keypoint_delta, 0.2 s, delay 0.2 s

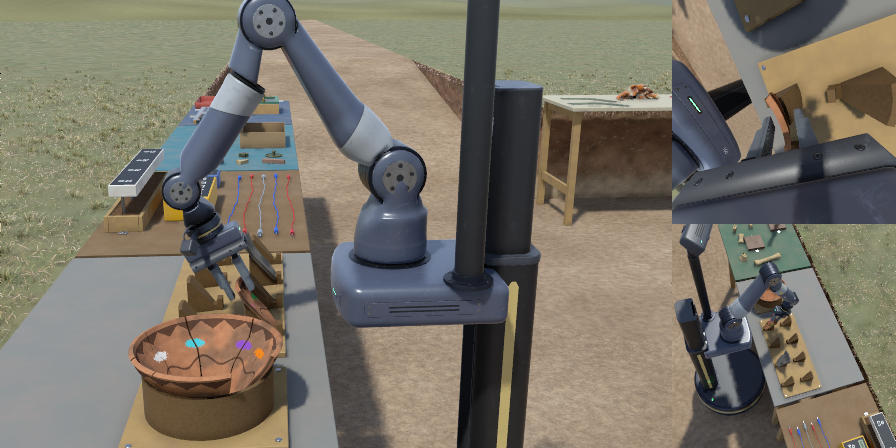R -184 525 1329, 44 90 4, -90 44 -7, 31. Base. Camera 623, 0 29 96, 100 0 0

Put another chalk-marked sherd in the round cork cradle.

R500500500473514498527487503 B500500500
